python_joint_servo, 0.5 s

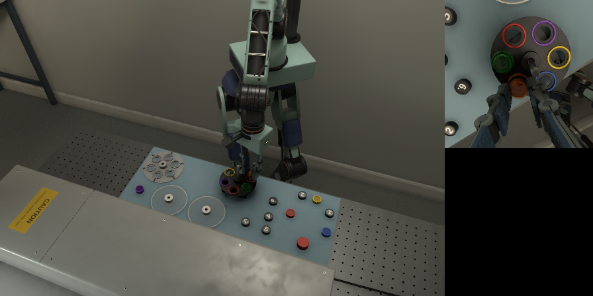R joints 28 31 2 108 -1 41 31, 453 -215 69, 1 0 -100, -84 -54 -1, 24. Torso joints 382. Camera 1124 -484 941, -66 18 -73, 29 96 -2
arm.servo_j([0.496, 0.536, 0.027, 1.879, -0.011, 0.717, 0.541])
arm.gripper.move(0.024)
torso.move(0.382)

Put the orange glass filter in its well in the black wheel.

arm.servo_j([0.483, 0.561, 0.019, 1.879, -0.020, 0.695, 0.553])
arm.gripper.move(0.014)
